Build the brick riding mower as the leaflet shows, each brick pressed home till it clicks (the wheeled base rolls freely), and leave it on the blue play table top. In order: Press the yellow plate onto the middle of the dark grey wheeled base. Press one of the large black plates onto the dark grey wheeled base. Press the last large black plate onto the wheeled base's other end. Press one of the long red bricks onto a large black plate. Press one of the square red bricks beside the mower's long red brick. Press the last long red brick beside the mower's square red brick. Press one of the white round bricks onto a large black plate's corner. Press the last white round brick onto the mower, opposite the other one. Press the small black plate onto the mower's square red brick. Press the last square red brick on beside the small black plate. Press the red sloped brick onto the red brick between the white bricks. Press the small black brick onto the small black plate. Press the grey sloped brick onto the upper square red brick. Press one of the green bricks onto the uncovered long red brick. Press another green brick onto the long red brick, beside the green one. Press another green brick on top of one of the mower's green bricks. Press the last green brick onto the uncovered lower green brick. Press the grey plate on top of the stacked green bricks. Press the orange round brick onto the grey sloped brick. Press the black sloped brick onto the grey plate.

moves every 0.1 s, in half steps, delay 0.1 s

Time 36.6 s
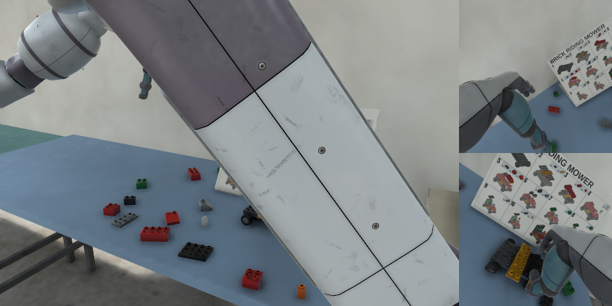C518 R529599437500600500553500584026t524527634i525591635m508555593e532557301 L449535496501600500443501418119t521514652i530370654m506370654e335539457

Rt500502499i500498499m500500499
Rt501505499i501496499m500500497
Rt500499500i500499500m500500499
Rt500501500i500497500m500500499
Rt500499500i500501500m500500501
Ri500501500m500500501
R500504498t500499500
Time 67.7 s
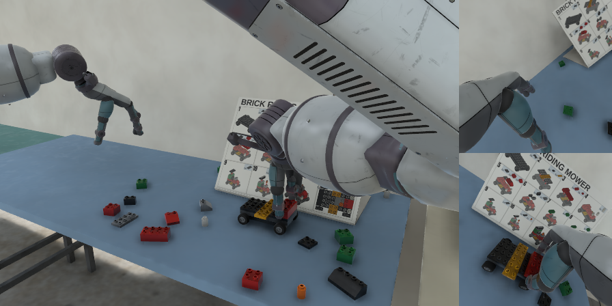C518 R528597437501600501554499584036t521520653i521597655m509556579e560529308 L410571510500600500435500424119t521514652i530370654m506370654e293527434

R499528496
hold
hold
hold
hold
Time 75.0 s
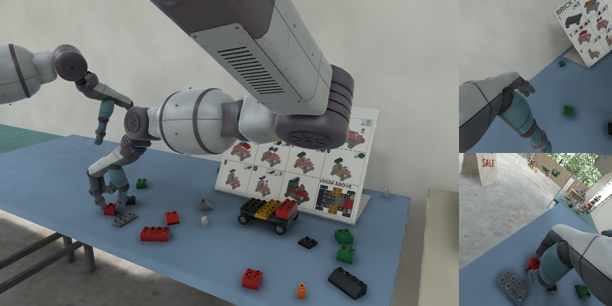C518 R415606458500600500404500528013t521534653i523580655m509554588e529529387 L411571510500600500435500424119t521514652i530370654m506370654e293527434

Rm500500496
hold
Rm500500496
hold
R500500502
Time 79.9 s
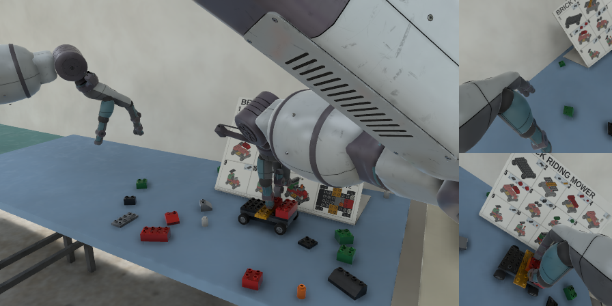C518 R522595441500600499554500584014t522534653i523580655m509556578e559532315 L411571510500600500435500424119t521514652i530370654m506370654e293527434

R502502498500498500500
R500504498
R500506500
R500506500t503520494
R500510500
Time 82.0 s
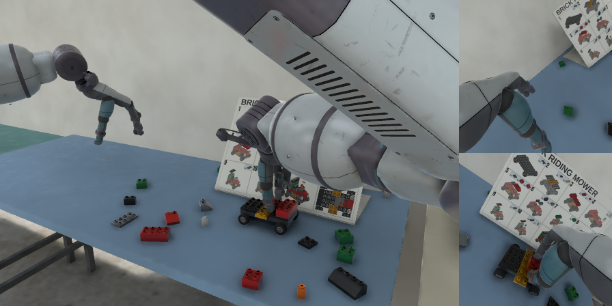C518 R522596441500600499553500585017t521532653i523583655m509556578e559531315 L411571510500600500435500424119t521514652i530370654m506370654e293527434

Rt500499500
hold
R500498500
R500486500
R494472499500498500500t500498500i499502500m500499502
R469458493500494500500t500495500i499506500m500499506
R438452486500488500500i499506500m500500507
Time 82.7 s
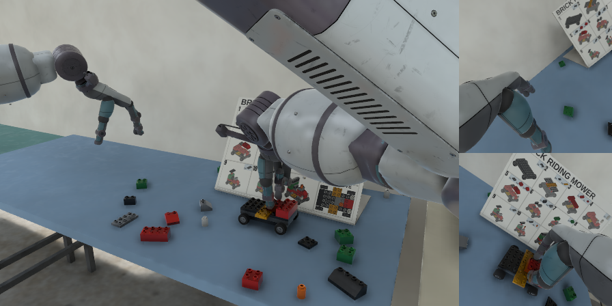C518 R521592441500600500552500585019t521530653i523585655m509555579e560530315 L411571510500600500435500424119t521514652i530370654m506370654e293527434

R408464480500482500500t500496500m500500507e495506513
R387486475500478500500i500502500m500500507e488516518
R379500473500476500500t500499501m500499506e481526522
R377502475500474502500m500499504
R378502475498474502500m500500502
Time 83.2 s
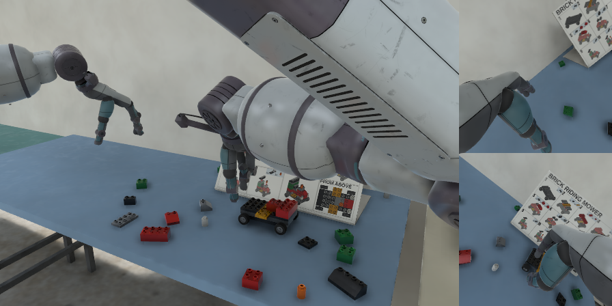C518 R494586435501600500535499594027t521526653i522590655m509554591e556535320 L411571510500600500435500424119t521514652i530370654m506370654e293527434

R377504475500476502500m500500502
R377508473500476502500e464536533
R381508474500476500500e463534537
R393514476500478500500e462534533
R407526477500482502500e462534522
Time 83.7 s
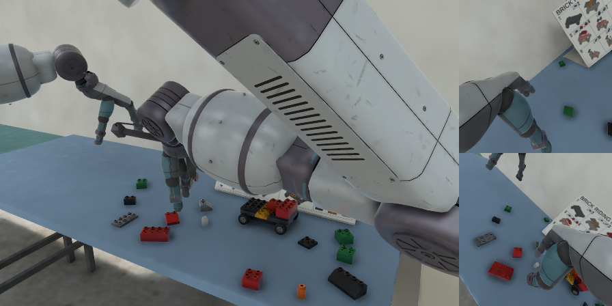C518 R461588428501600501513499599026t521526654i522590655m509554593e545546329 L411571510500600500435500424119t521514652i530370654m506370654e294527434

R443532487500488502500
R479530495
R496518499
R500506500
R500500500500498500500
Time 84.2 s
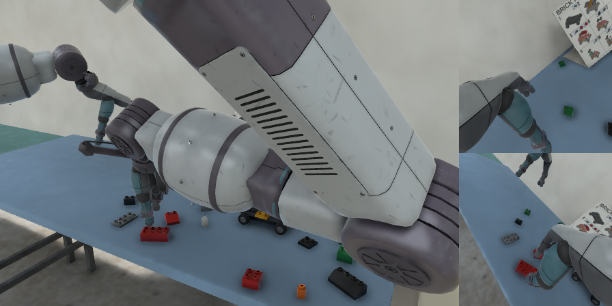C518 R451594425500600500506500600026t521526654i522590655m509554593e542549329 L411571510500600500435500424119t521514652i530370654m506370654e293527434

hold
hold
hold
R502510500
R503524503500502500500
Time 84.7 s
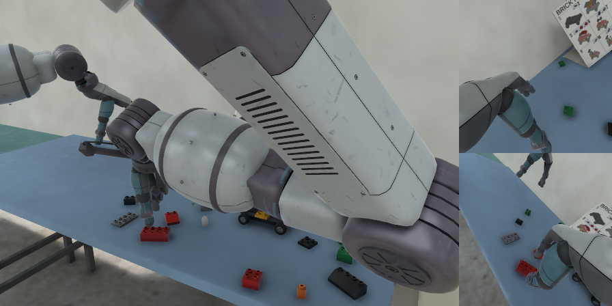C518 R451595425500600500505500600026t521526654i522590655m509554593e542549329 L411571510500600500435500424119t521514652i530370654m506370654e293527434

R501540504
R501550504
R502544502e496506491
R502530500e499502496
R500514500e498500498
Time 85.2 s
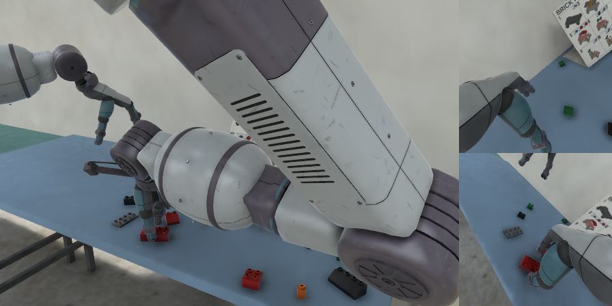C518 R451605426500600500506500600026t521526654i522590655m509554593e540551327 L411571510500600500435500424119t521514652i530370654m506370654e293527434

hold
hold
Rt500503500i500499500
Rt500506500i500495500
Rt500509499i501492500
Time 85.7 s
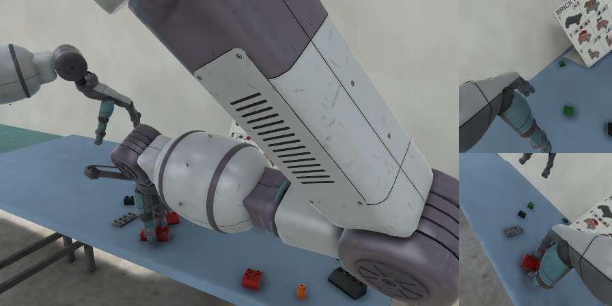C518 R451606426500600500506500600023t521528654i522589655m509554593e540551327 L411571510500600500435500424119t521514652i530370654m506370654e294527434

Rt500511499i501490500
Rt500503500
Rt501504499i501496499m500500499
Rt501511497i501489497m500500496
Rt502519494i502483494
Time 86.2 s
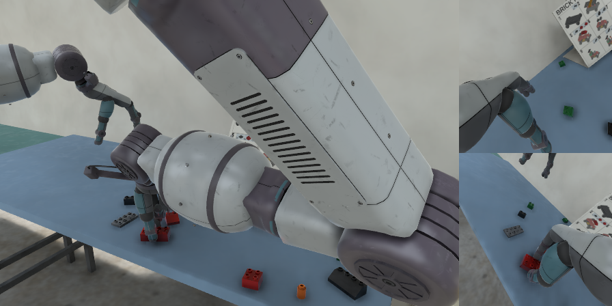C518 R451606426500600500506500600013t521534653i523582655m509554592e540551327 L411571510500600500435500424119t521514652i530370654m506370654e293527434

Rt502518495m500500496
Rt502519495i503482495m500500496
Rm500500496
Rm500500496
Rm500500496
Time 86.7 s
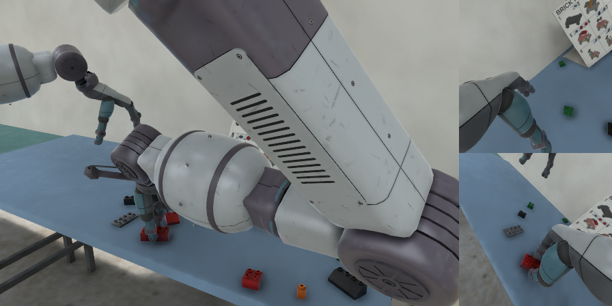C518 R451606426500600500506500600012t521536653i523582654m509554585e540551327 L411571510500600500435500424119t521514652i530370654m506370654e293527434

R500498500
R502486500m500500496
R508470502500502500500
R534452512500508500500
R565442522500516500500m500502498e532470505
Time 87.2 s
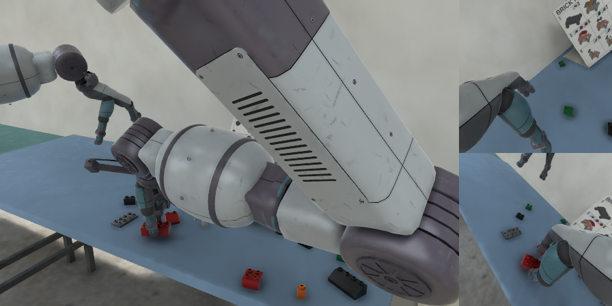C518 R454600427500600500509500600012t521536653i523582654m509554580e542550327 L411571510500600500435500424119t521514652i530370654m506370654e293527434

R595450535500522500500e539462498
R612464541498526500500e537464492
R620470541498528500500e535466489
R620474541500530500500e533466491
R622476541500530500500e528468492
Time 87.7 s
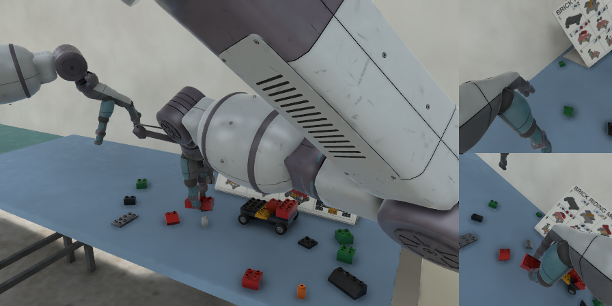C518 R483589437500600500532500595013t521536653i523582654m509556578e552540325 L411571510500600500435500424119t521514652i530370654m506370654e293527434

R620476543500528500500e526470495
R612484539500526498500e521476498
R599490534500522498500e516480500
R567504523500514498500e509490498
R534516512
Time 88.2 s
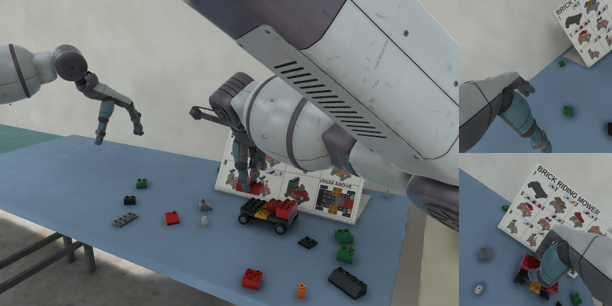C518 R511586447499600500551501586013t521536653i523582654m509556578e557534325 L411571510500600500435500424119t521514652i530370654m506370654e293527434

R509514504
hold
hold
hold
R500502500
hold
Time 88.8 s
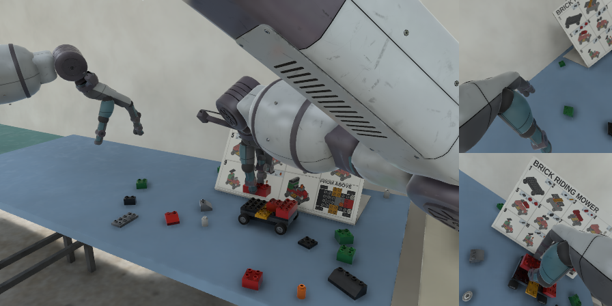C518 R512588447500600500552500586013t521536653i523582654m509556578e556534324 L411571510500600500435500424119t521514652i530370654m506370654e293527434

hold
hold
R500506498500502500500
R500512498
R500522498
R500530500
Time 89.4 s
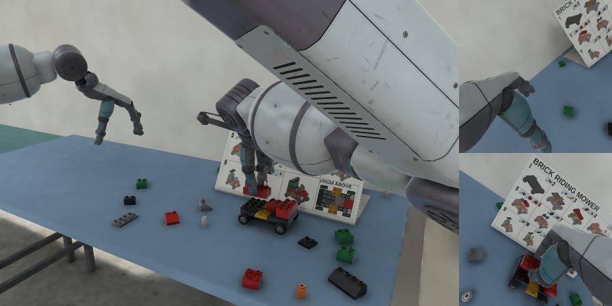C518 R512590447500600500553500585013t521536653i523582654m509556578e556535324 L411571510500600500435500424119t521514652i530370654m506370654e293527434

R498528500
R500518500
hold
hold
hold
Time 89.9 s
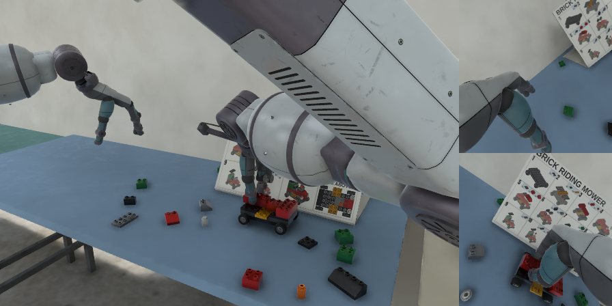C518 R512595447500600500553500585013t521536653i523582654m509556578e554537323 L411571510500600500435500424119t521514652i530370654m506370654e293527434

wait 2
R500500498t503523493i503477493
R503500497500498500500t504524493
R503502497i504476492
hold
R500504500
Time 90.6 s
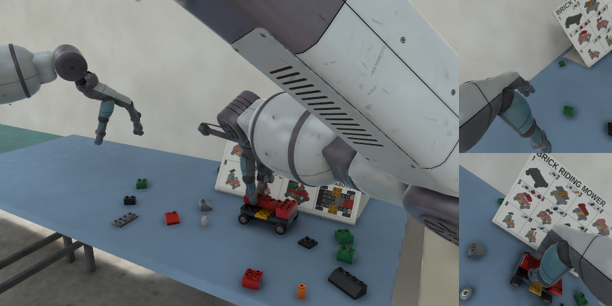C518 R512595447500600500552500586013t522536653i523582654m509556578e555536322 L411571510500600500435500424119t521514652i530370654m506370654e293527434

R500506502
R498510500
R498512498
R500516498
R499520496
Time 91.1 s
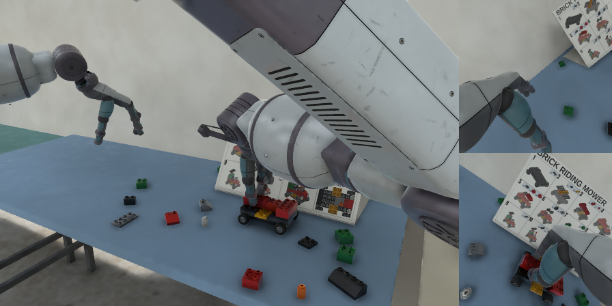C518 R512596447500600500552500586013t522536653i523581654m509556578e554537322 L411571510500600500435500424119t521514652i530370654m506370654e293527434

R499524496e500502498
R499528496t502525492
hold
hold
hold
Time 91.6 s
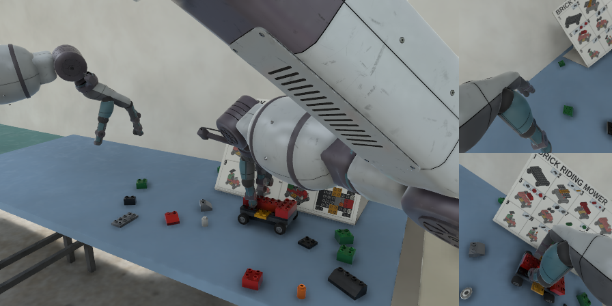C518 R512597447500600501552499586012t521537653i523582654m509556578e554537322 L410571510500600500435500424119t521514652i530370654m506370654e294527434

R501516496
R502510498t502518495i503481495
R502506498t501506499i501493499
R502502500t500499500i500501500
R500502500
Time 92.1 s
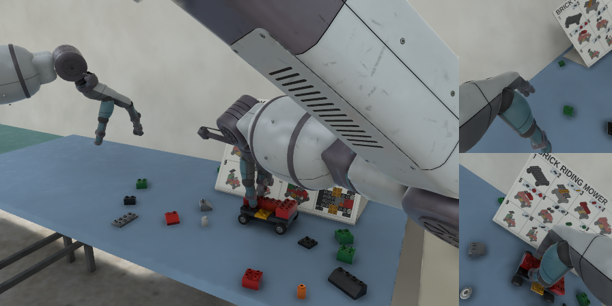C518 R512597447500600500552500585014t521536653i523583654m509556578e555537322 L411571510500600500435500424119t521514652i530370654m506370654e293527434

R500502500
Rt500500499i500501500
Rt500499500
R500500500
hold
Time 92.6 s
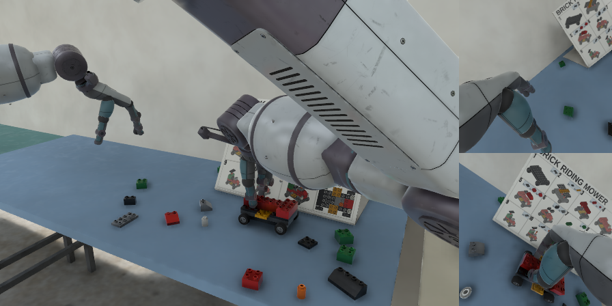C518 R512597447500600500552500586017t521534653i523585654m509556578e555537323 L411571510500600500435500424119t521514652i530370654m506370654e293527434

R500498500
R500482500t500501500
R494466499500496500500m499498515
R477458495500472500500t500499500
R459460491500448500500t501508499i501492499m500499510e535454491
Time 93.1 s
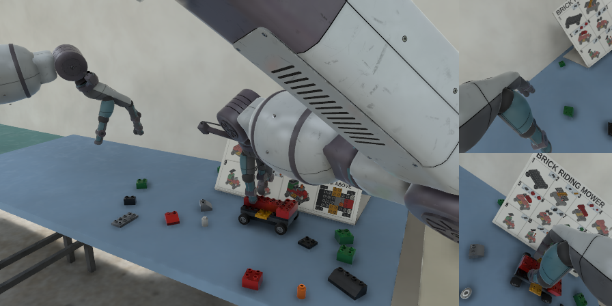C518 R511592446500600500549500587015t521534653i523585654m509554586e557534322 L411571510500600500435500424119t521514652i530370654m506370654e293527434

R448470486500432500500t500500501i500500501m500501503
R444486486500422502500i500498501
R441498487500418502500t501506499i501493499m500500499
R443500487500420502500t500499500i500498500m500500501
R443504487499420504500e528446533
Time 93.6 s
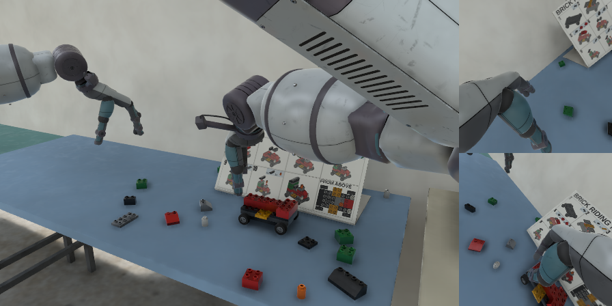C518 R496586443502600500483500599008t522538653i524578654m508554592e565521323 L411571510500600500435500424119t521514652i530370654m506370654e293527434

R443508487499420504500m500500501e522448548
R447514490499424504500
R451522491499432504500i500501500
R466530495500452502500
R482534496498476502500
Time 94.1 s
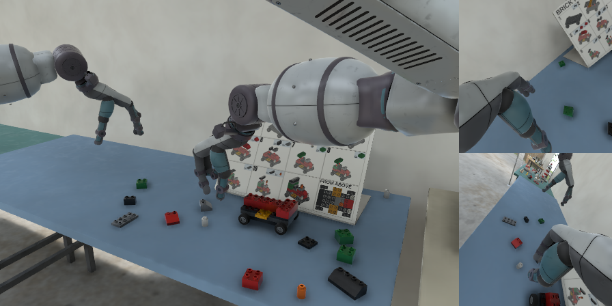C518 R482590440501600501425500566013t521535653i523581655m509554593e568513336 L411571510500600500435500424119t521514652i530370654m506370654e294527434

R493522496498490502500
hold
R500500500
hold
hold
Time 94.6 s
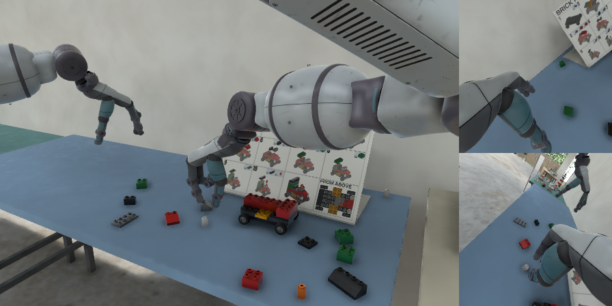C518 R481594439500600500420500560013t521535653i523581655m509554593e567514337 L411571510500600500435500424119t521514652i530370654m506370654e293527434

hold
R496510499
R492522498
R489540495
R489550495
R492546498
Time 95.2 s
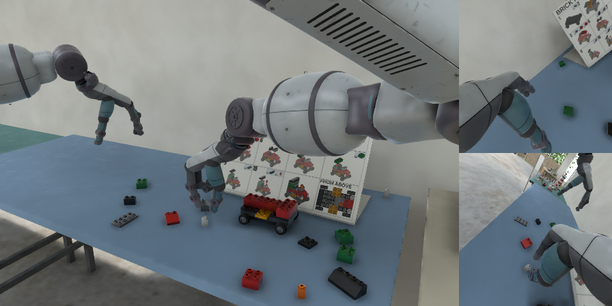C518 R479600439500600500420500560013t521535653i523581655m509554593e565518338 L411571510500600500435500424119t521514652i530370654m506370654e293527434

R496530499e493508503
R500514500
R500504500
hold
Rt500502500i500497500
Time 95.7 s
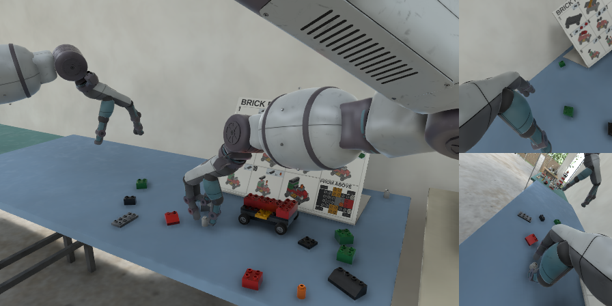C518 R478606439500600500420500560013t521535653i523581655m509554593e564519338 L411571510500600500435500424119t521514652i530370654m506370654e294527434

Rt500505500i500494500
Rt500505500
Rt500505500i501494500
Rt500504500i501494500
Rt500504500i501494500
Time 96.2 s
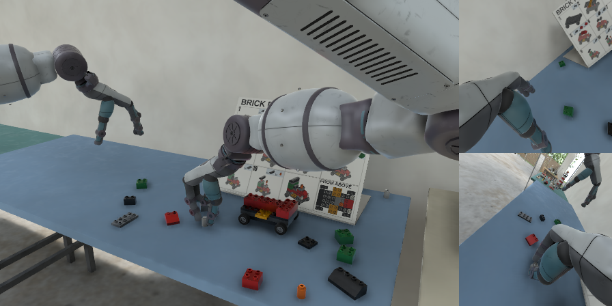C518 R478606439500600500420500560004t521540653i524575655m509554593e564519338 L411571510500600500435500424119t521514652i530370654m506370654e294527434

Rt500501500i500498500
Rt501505498i501494498m500500499
Rt501510497i502489496m500499496
Rt501514496i502486495
Rt501514496m500500496
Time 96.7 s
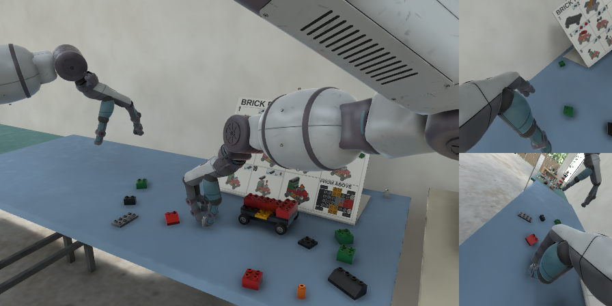C518 R478606439500600500420500560001t522541653i525571655m509554591e564519338 L411571510500600500435500424119t521514652i530370654m506370654e294527434

Rt502515495i502486495m500500496
Rm500500496
Rm500500496
Rt502515496m500500496
Rt502511497i502489496m500500498
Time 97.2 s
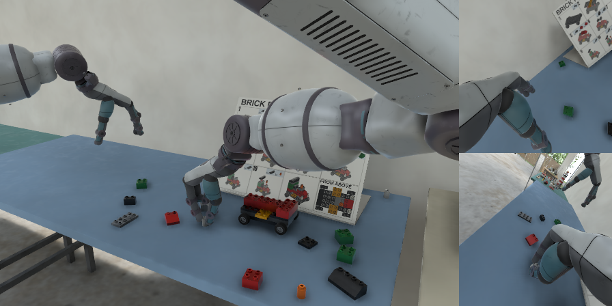C518 R478606439500600500420500560000t521542653i524571655m509554584e564519338 L411571510500600500435500424119t521514652i530370654m506370654e294527434

Rt501504499i501496499m500500501
Rt500500499i500501500m500500503
Rt500499500m500500502
Ri500501500
Rt500499500
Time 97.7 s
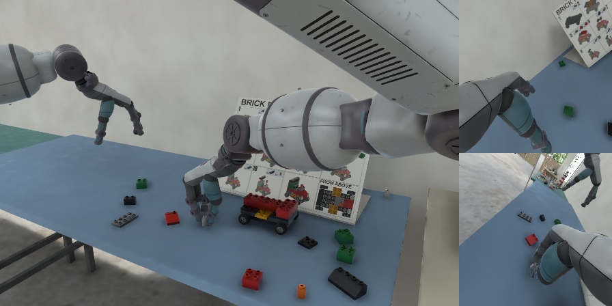C518 R478606439500600500420500560003t521541653i524573655m509554585e564519338 L411571510500600500435500424119t521514652i530370654m506370654e294527434

Rt500497500i499503500
Rt500493500i498509499m500500502
Rm500500503
Ri499506500m500501504
Rt501500500m500500503
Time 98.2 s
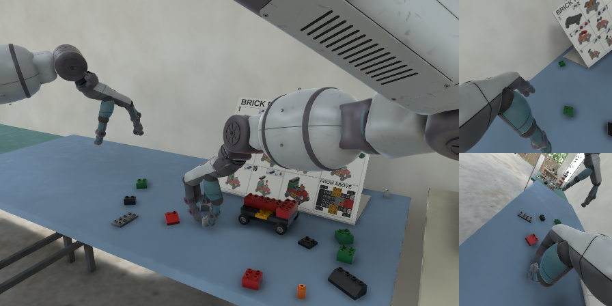C518 R478606439500600500420500560013t521534653i523581654m509554588e564519338 L411571510500600500435500424119t521514652i530370654m506370654e294527434

Rm500500503
Ri500499500m500500503
hold
hold
R500482500m500500501
R502462500
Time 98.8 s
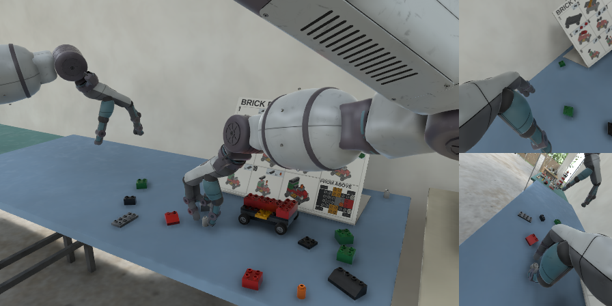C518 R478604439500600500420500560013t522535653i523582655m509554592e564518338 L411571510500600500435500424119t521514652i530370654m506370654e294527434

R505436497
R508426493
R510458494
R508506493
R505520495
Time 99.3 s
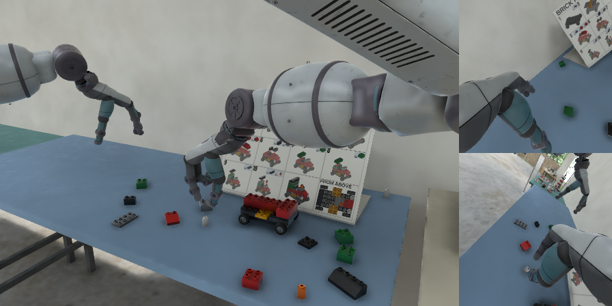C518 R480593437500600500420500560013t522535653i523582655m509554593e567514336 L411571510500600500435500424119t521514652i530370654m506370654e294527434

hold
hold
hold
hold
R497510503
R496522507
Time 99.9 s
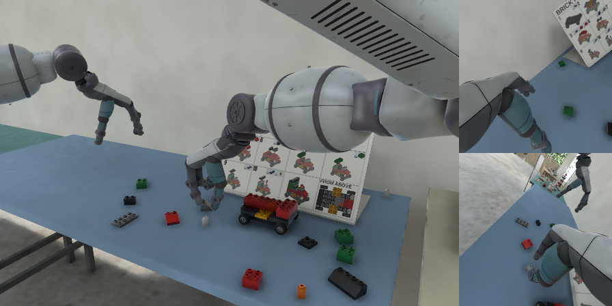C518 R480595438500600500420500560013t522535653i523582655m509554593e567514336 L411571510500600500435500424119t521514652i530370654m506370654e294527434

R494538509e491514514
R494548509
R497544505
R499528504
R500514500
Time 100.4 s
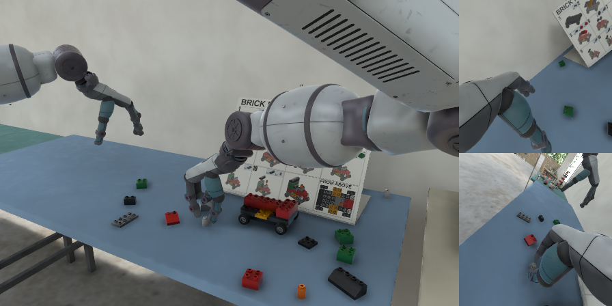C518 R479605440500600500420500560013t522535653i523582655m509554593e564519338 L411571510500600500435500424119t521514652i530370654m506370654e293527434

hold
hold
Ri500498500
Rt500504500i501495500
Ri501495500
Ri501495500
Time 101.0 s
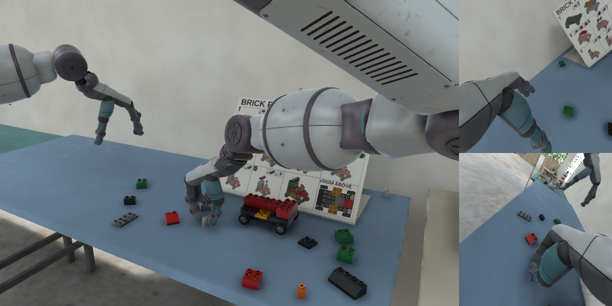C518 R479606439500600500420500560010t522536653i523579655m509554593e564519338 L411571510500600500435500424119t521514652i530370654m506370654e293527434

Rt499503500i500495500
Rt499503500i500495500
Rt500503500i501495500
Rt500499500i500499500
Rt501505499i501494498m500500499
